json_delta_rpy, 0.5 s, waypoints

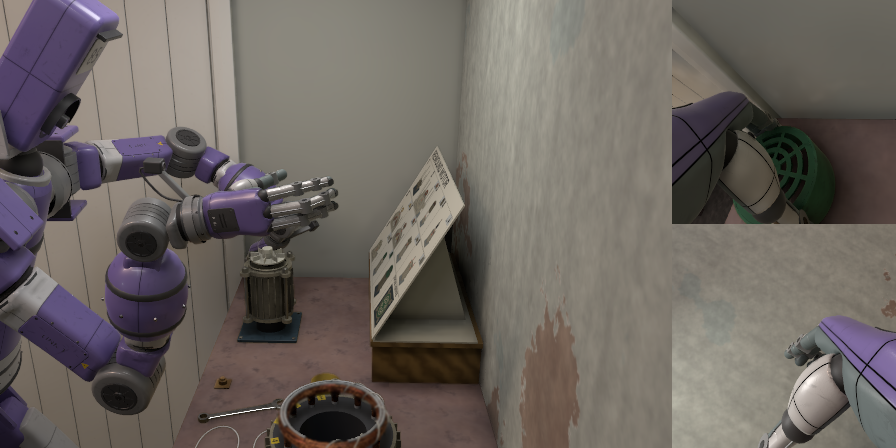R 545 -237 489, 83 53 17, 52 -85 10, 96, tips 15 -12 123, 21 106 124, 4 106 125, -13 107 122. L 474 426 33, 0 0 -100, 57 -82 0, 95, tips 15 7 124, 21 -105 124, 4 -99 125, -13 -96 122. Base. Camera 525 -1099 747, 7 93 -35, 100 -8 0

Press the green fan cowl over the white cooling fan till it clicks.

{"right": {"position": {"x": -0.3, "y": -0.4, "z": 0.0}, "rotation": {"roll": -0.1, "pitch": -0.2, "yaw": 0.0}, "thumb": {"thumb_x": -0.1, "thumb_y": 0.1, "thumb_z": 0.0}}, "left": {"position": {"x": 1.5, "y": -23.8, "z": 150.5}, "rotation": {"roll": -0.3, "pitch": -0.1, "yaw": -11.0}, "grip": 0.83, "thumb": {"thumb_x": -0.2, "thumb_y": -23.7, "thumb_z": 3.0}, "index": {"index_x": -1.0, "index_y": 14.7, "index_z": 3.9}, "middle": {"middle_x": 0.4, "middle_y": 11.7, "middle_z": -0.1}, "ring": {"ring_x": 0.0, "ring_y": 1.9, "ring_z": 0.0}}}
